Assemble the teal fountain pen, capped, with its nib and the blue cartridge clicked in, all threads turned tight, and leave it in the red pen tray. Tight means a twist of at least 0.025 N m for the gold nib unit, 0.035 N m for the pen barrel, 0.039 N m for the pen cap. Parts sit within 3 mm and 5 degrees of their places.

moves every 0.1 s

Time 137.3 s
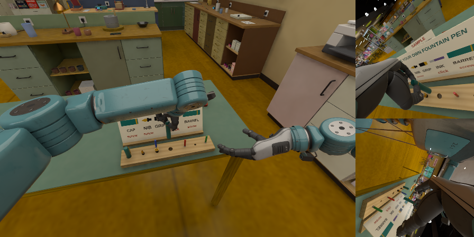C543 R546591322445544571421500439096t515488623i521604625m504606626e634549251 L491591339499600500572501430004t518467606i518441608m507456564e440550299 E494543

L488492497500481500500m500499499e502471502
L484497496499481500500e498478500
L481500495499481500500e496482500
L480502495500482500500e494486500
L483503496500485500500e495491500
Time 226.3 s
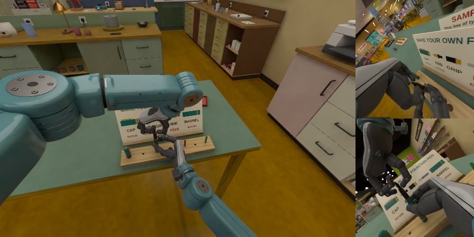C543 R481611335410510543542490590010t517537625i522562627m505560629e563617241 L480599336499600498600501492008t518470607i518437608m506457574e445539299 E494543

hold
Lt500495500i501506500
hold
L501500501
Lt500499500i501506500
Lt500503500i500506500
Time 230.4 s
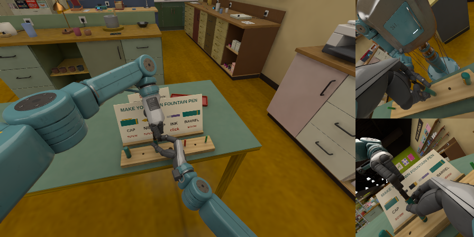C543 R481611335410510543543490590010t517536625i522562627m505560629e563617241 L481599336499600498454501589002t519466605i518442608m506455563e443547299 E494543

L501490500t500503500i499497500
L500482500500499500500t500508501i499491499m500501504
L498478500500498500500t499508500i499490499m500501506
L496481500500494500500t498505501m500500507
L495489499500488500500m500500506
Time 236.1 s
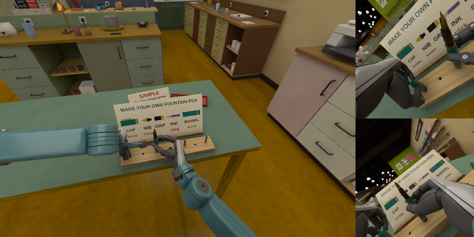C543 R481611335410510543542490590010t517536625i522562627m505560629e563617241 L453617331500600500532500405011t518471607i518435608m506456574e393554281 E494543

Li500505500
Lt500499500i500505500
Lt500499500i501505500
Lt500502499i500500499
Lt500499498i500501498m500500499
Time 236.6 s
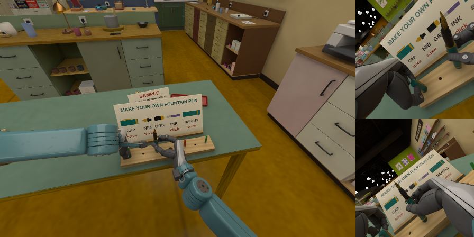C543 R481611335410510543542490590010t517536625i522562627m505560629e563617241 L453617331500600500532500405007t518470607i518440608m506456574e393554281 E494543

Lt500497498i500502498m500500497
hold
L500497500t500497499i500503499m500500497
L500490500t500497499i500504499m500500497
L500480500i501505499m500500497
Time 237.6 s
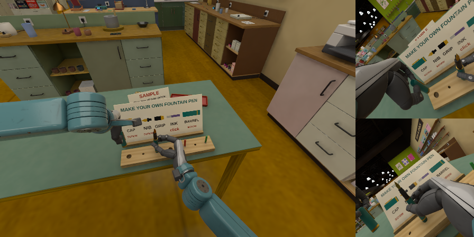C543 R481611335410510543542490590010t517536625i522562627m505560629e563617241 L452594331500600500533500406005t518468606i518440608m507456566e392542281 E494543

L501463501499487501500e511481509
L501468501499484501500m500499498e516480511
L504473501500482501500e519478512
L508478502500481501500e524475513
L514485503500481501500e529475514
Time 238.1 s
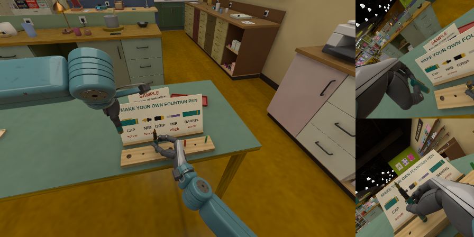C543 R481611335410510543542490590010t517536625i522562627m505560629e563617241 L454577331499600499559500419005t518468606i518440608m507455563e400531287 E494543

L520491504500482501500e535478515
L525497505500482501500e539481515
L529500506500482501500e544482512
L530502505500482501500e548483511
L530502505500481500500e548483507
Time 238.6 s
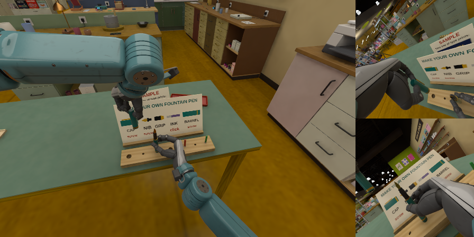C543 R481610335410510543542490590010t517536625i522562627m505560629e563617241 L468575333498600499583501444005t518468606i518440608m507455563e422520294 E494543

L529502506500482500500e546489505
L528502506500483500500e544499505
L523503505500486500500
L513505502500490500500
L505505501501494500500
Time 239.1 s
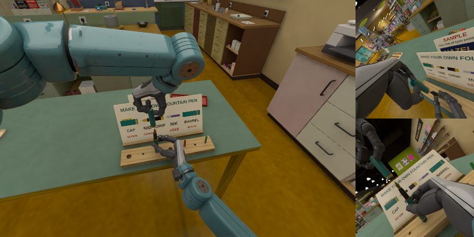C543 R481611335410510543542490590010t517536625i522562627m505560629e563617241 L480577336498600498595502469005t518468606i518440608m507455563e442519296 E494543

hold
L500501500
hold
hold
L500502500501500502500
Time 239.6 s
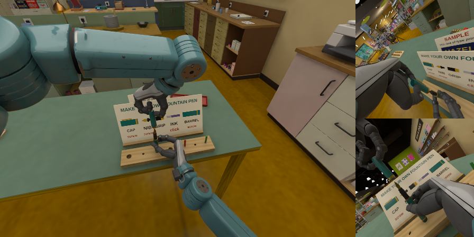C543 R481611335410510543542490590010t517536625i522562627m505560629e563617241 L480578336497600499596502471005t518468606i518440608m507455563e443520296 E494543

L501504500502500504500e505507502
L501509499502500504500e504512503
L500512500e500513503
L499513500e499512503
L499512500e499512503
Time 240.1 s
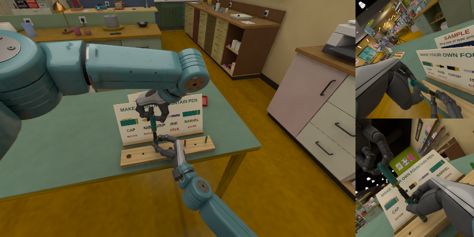C543 R481610335410510543542490590010t517536625i522562627m505560629e563617241 L480583335493600501596507471005t518468606i518440608m507455563e444525297 E494543

L500508500
hold
hold
hold
L500502500
L499505501500499500500
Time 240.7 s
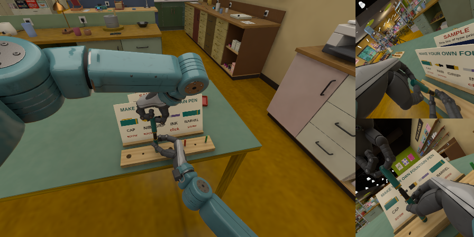C543 R481610335410510543542490590010t517536625i522562627m505560629e563617241 L481584335493600501596507472005t518468606i518440608m507455563e444527298 E494543

L499507500
L500509500
L500509500
L500509500t500498499i500506497e498510501
L500509500e499513502
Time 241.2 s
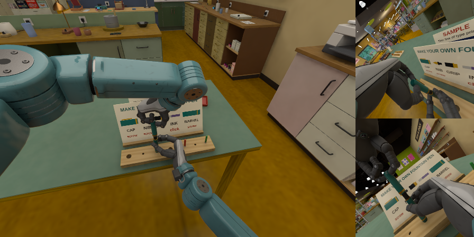C543 R481610335410510543542490590010t517536625i522562627m505560629e563617241 L480589335493600501596507472005t518468606i518440608m507455563e444531298 E494543

L500510500e498512501
L500508500
L500506500
hold
hold
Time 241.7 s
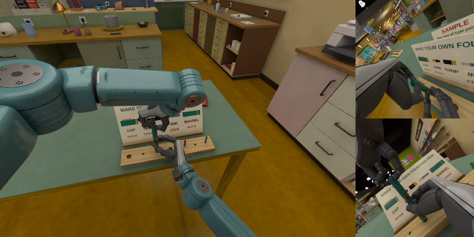C543 R481611335410510543542490590010t517536625i522562627m505560629e563617241 L480593336493600501596507472005t518468606i518440608m507455563e444535299 E494543

hold
L500501501499506500500
L499501501499516500500
L499501501498529500500
L499500501497541500500
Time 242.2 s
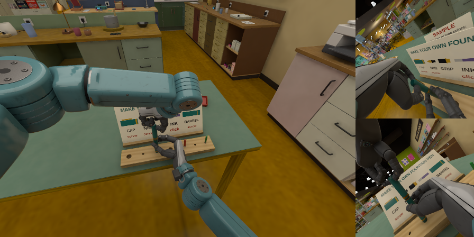C543 R481611335410510543542490590010t517536625i522562627m505560629e563617241 L480593336493600501587506451005t518468606i518440608m507455563e439533299 E494543

L499500501496549501500
L499501501496552501500
L499501501496552500500
L499501501496551500500
L500501501496551500500
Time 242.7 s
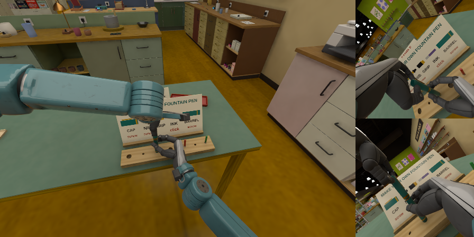C543 R481611335410510543542490590010t517536625i522562627m505560629e563617241 L480593336492600501512502401006t519468606i518440608m507455563e416530294 E494543

L500502501496552500500
L500502501496552500500
L500501501495552500500
L501501502495551500500
L501502503495551499500
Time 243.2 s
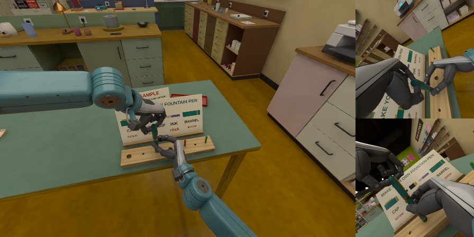C543 R481611335410510543542490590010t517536625i522562626m505560629e563617241 L480593337492600501426494433006t519468607i518440607m507455563e402533288 E494543

L501502502496551499500
L501501501496552500500
L501502500496553501500
L502502499496553500500
L501502499496553500500
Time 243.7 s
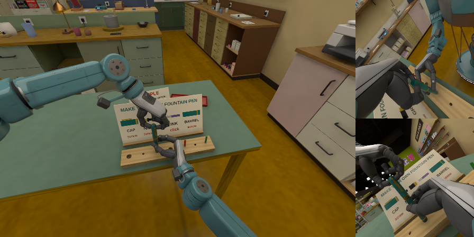C543 R481611335410510543542490590010t517536625i522562627m505560629e563617241 L481593337493600501403493522006t519468607i518440607m507455563e413543294 E494543

L501502499496553501500
L501502499497547502500
L501501499498536502500
L499501499498523502500
L499501499499511501500
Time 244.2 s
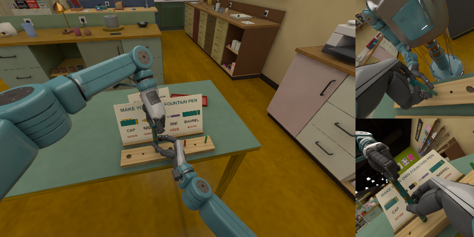C543 R481611335410510543542490590010t517536625i522562627m505560629e563617241 L481593337494600501442496581006t519468607i518440607m507455563e438544299 E494543

L499501500500503501500
hold
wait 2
L500500500t499499500i500503499
L500500500500500500500t501500500i500501500
L499499500500500497500t500501500i500499500
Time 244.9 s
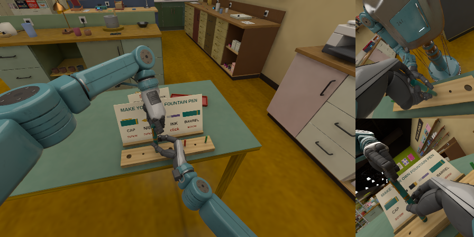C543 R481611335410510543542490590010t517536625i522562627m505560629e563617241 L481593336493600501445496583006t519469607i518440608m507455563e439544299 E494543

L499499500499498495500t500502500i500498500
L499500500499489496500t500503501i500497500
L499500500500478498500t500504501i500497500
L499500501501464500500t499504500i499495500m500501504
L499500501501452500500t499502499m500501506e444503487
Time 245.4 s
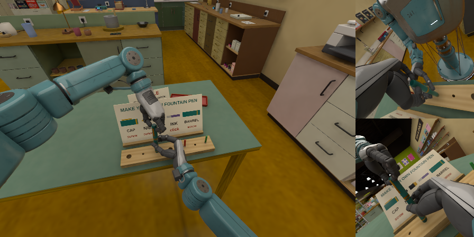C543 R481611335410510543542490590010t517536625i522562627m505560629e563617241 L481593336498600500421498562013t519473608i518435608m507455563e425547297 E494543

L499500501501447500500
L499499501501447499500t499500499m500500506
L499499501501450499500m500500506e461489482
L499499500501452499500
L499500500500454499500
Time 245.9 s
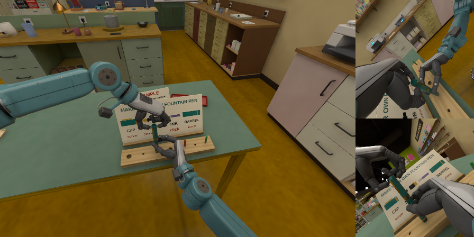C543 R481611335410510543542490590010t517536625i522562627m505560629e563617241 L481593337498600500404498473014t517474606i517433608m507456573e402543289 E494543

L499500500500457499500
L499500500500457499500
L500500499501455500500e503495502
L500500500501453500500
L500499501501451500500
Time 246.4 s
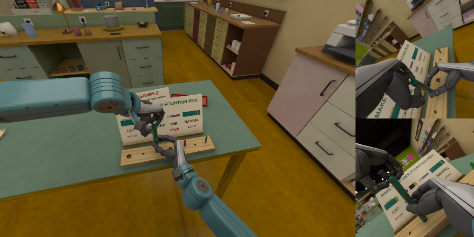C543 R481611335410510543542490590010t517536625i522562627m505560629e563617241 L480593336498600499454499411014t517474606i517433608m507456574e402538288 E494543

L499499500501448500500e530497516
L499500499501446500500
L500500500501447500500e542499517
L500500500501456500500
L500500499500468501500
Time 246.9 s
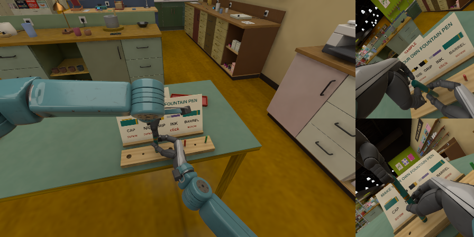C543 R481611335410510543542490590010t517536625i522562627m505560629e563617241 L480593336499600500542501409014t517474606i517433608m507456574e419538296 E494543

L500501499499482501500
hold
L500500500500499500500
hold
L500500500t500498500i500502500
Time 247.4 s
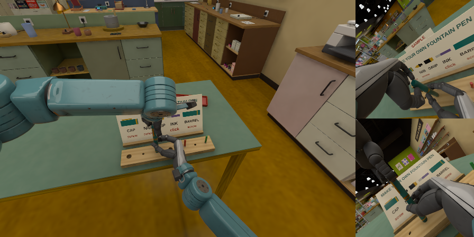C543 R481611335410510543542490590010t517536625i522562627m505560629e563617241 L480593336499600500556500417014t517474606i517433608m507456574e424539297 E494543

Lt501495500i501505500
L501500500
Lt500496500i501505500
L501500500i501505500
Li500505500
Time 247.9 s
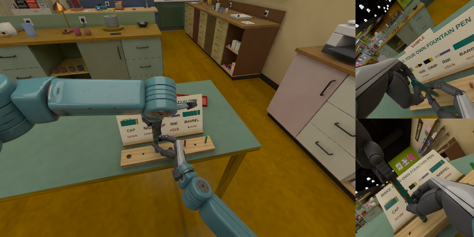C543 R481611335410510543542490590010t517536625i522562627m505560629e563617241 L480593336499600500556500417006t518469607i518439608m507456574e424539297 E494543

Lt500502499i500501499
L500501500t500500498i500502498m500500499
L500502500500501500500t501497498i501503498m500500497
L500501501500510500500
L500501501500521500500t500496499i500504499m500500497
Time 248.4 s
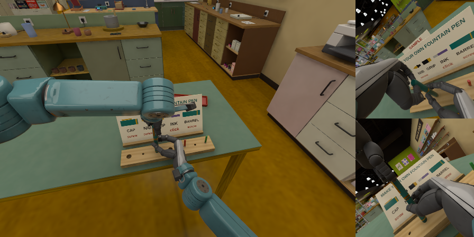C543 R481611335410510543542490590010t517536625i522562627m505560629e563617241 L480593336499600500547500412005t518468606i519440608m507456571e423539297 E494543

L499502501499535500500m500500497
L499502501499546500500m500500497
L500502501499552500500i501505498m500500497
L500501500499554499500m500500497
L500501500499554499500
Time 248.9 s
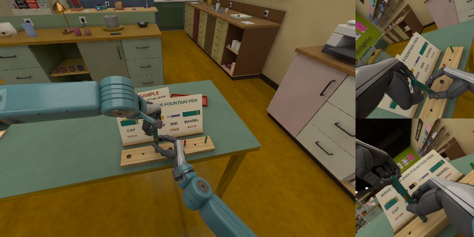C543 R481611335410510543542490590009t517536625i522562627m505560629e563617241 L480593336498600499462499407005t518468606i518440608m507456567e404539290 E494543

L500502501499553499500m500500497
L501501501499553500500
L501501501499553500500
L501502501499554499500m500499498
L501502501499554499500
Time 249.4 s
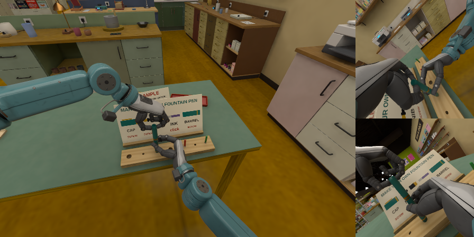C543 R481611335410510543542490590009t517536625i522562627m505560629e563617241 L481593337498600500402498479005t518467606i518440608m507456563e402544288 E494543

L501502500499554499500
L502502499499554500500
L501502498499554500500
L501502498499553500500
L501501498499544501500
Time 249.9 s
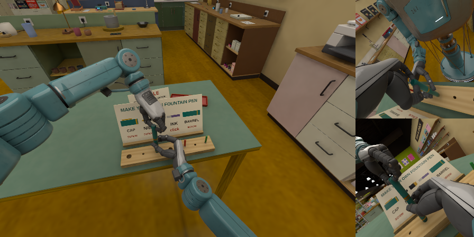C543 R481611335410510543542490590009t517536625i522562626m505560629e563617241 L482593336500600500427500568005t518467606i518440608m507455563e425548297 E494543

L500501499499532501500
L499501499500518501500
L499501500500507501500
hold
L500501500
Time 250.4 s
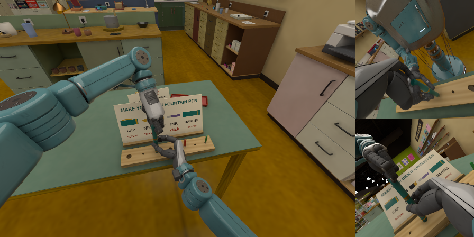C543 R481611335410510543542490590009t517536625i522562626m505560629e563617241 L482593336500600499445500583005t518467606i518440608m507455563e437547299 E494543

L500500500500500500500t500499500i501505498
Li500502499
L499500500500500501500t500501500i500499500
L500500499501500501500
L500500498502499501500t500502500i500498500
L499501499501490501500t500503501i500498500
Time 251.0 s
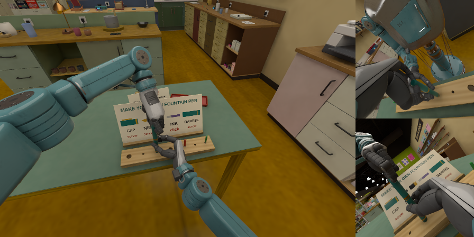C543 R481611335410510543542490590009t517536625i522561626m505560629e563617241 L482593336498600501444498583007t518469606i518438608m507455563e435547299 E494543

L500501501500478500500t500506500i499494499m500500501
L499500502501464499500t499506501m500501505
L499500501501453499500t499503500m500501506e445506486
L498500501501447499500i500499500m500500506
L499499501501446499500m500500506
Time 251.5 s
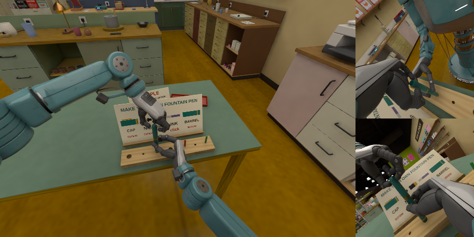C543 R482611335410510543542490590009t517536625i522562626m505560629e563617241 L481594336497600501404497529016t517475607i517432607m507456568e414549294 E494543

L499500500501448499500m500500505
L499499500501451498500t500499500e469489484
L499500500501453498500m500500502
L499500499501454499500
L500500499500454499500e496497498
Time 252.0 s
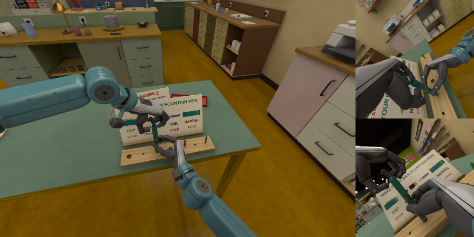C543 R481611335410510543542490590009t517536625i522562626m505560629e563617241 L481594336497600501418499443015t517474607i517432607m507456574e399545287 E494543

L499499500501453499500
L499500501501451499500
L500500501501448499500
L500500500501446499500
L500499499501446500500e541500519
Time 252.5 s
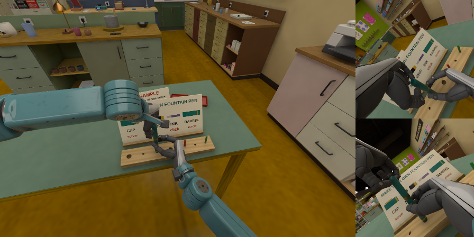C543 R481611335410510543542490590009t517536625i522562626m505560629e563617241 L480593336499600501495500400015t517474607i517432607m507456574e408546292 E494543

L499500499501447500500
L500500499501456500500e538494513
L500501499500468500500e528486508
L500500500500483501500
L500500500500494501500
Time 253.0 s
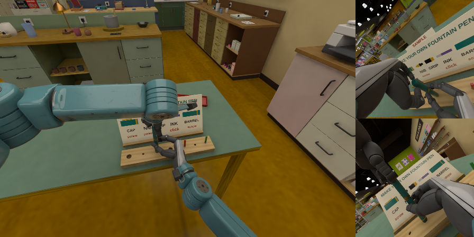C543 R481611335410510543542490590009t517536625i522562626m505560629e563617241 L480593336499600501559502419015t517474607i517432607m507456574e425543297 E494543

hold
hold
hold
Lt500498500i500503500
L500500501t501495500i501505500
L501500502
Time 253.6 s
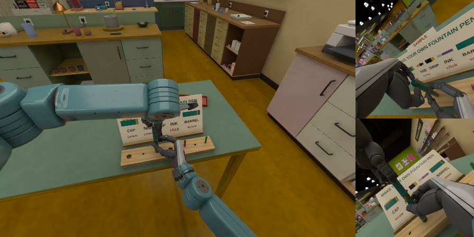C543 R481611335410510543542490590009t517536625i522562626m505560629e563617241 L480594336498600501560502420010t517471607i518436608m507456574e425543298 E494543

Li501505500
Li500505500
Lt500498499i500505500
Lt500502499i500500499
L500501500t500499499i500501499m500500499
L500501500500502500500t501497498i501503498m500500497
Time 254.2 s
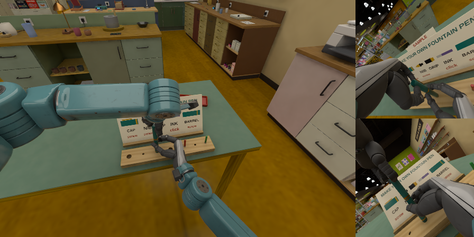C543 R481611335410510543542490590009t517536625i522562626m505560629e563617241 L480594336498600501560502420008t518470606i518439607m507456574e426543298 E494543

L500501500500511500500t500496498
L499502501500522500500t500496498i501505498m500500497
L499502501499536500500t500496499m500500497
L500502501498546500500m500500497
L500502501499551500500m500500497
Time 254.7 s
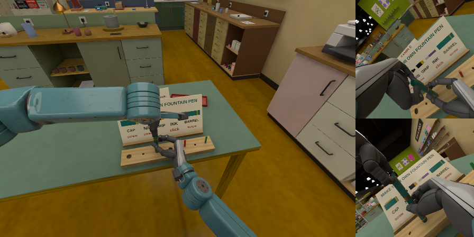C543 R481611335410510543542490590009t517536625i522562627m505560629e563617241 L480594336498600501515501401005t518468606i518440607m507456569e413542294 E494543

L500502501499552500500
L500501500499552500500i501506498m500500497
L501501500498552500500
L501501501498552500500
L501502502499551500500m500500497
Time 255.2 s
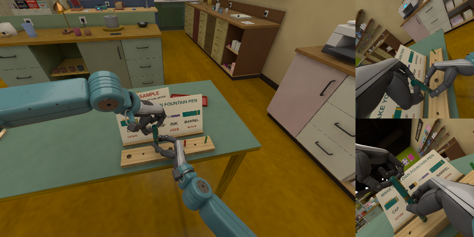C543 R481611335410510543542490590009t517536625i522562626m505560629e563617241 L481594337497600500428498431005t518468606i518440608m507456565e400543287 E494543

L501502501499551500500
L501501500499552500500
L501501500498552500500
L502501499498552500500
L502502499498552500500
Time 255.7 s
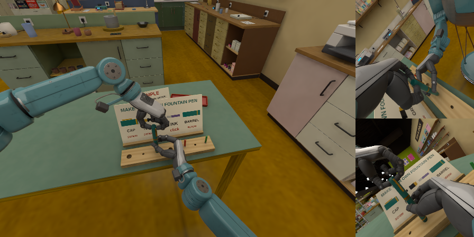C543 R481611335410510543542490590009t517536625i522562626m505560629e563617241 L481594337498600501402498518005t519468606i518440608m507456563e411549293 E494543

L502501499499552501500
L501501498499549501500
L500501498499539501500
L500501499499527501500
L500501500500514501500
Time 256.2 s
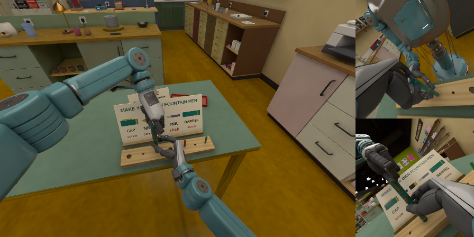C543 R481611335410510543542490590010t517535625i522561626m505559629e563617241 L482594336499600501442499581005t520468606i518440608m507456563e435548299 E494543

L500500500
hold
hold
Lt497497498m500499500
Lt498498499i500504498
Lt500499500i500501500m500501500
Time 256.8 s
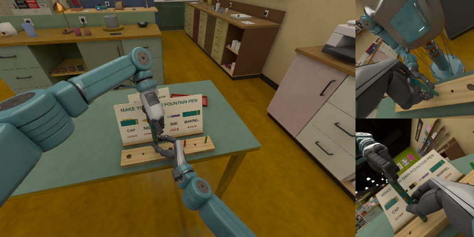C543 R481611335410510543543490590010t517535625i522561626m505559628e563617241 L482594336498600501445498583005t519468606i518440608m507455563e436547299 E494543

Lt500501500i500499500m500501500
Lt500502500i500498500
L500497500t500503500i500498500
L500490500t500503500i500498500
L499481499500499500500t499507500i499492500m500500503
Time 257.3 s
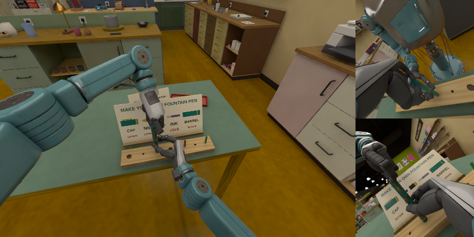C543 R481611335410510543543490590010t517535625i522561626m505559628e563617241 L482592336498600501445498583009t520471607i518437608m507456563e436546299 E494543

L496473498500498500500t498505500i499492499m500500506
L491472496500494500500i499494500m500500509
L483480492500488499500i500499500e464494496
L476489489499483499500t499500500m499500505e452499491
L473493488499482500500
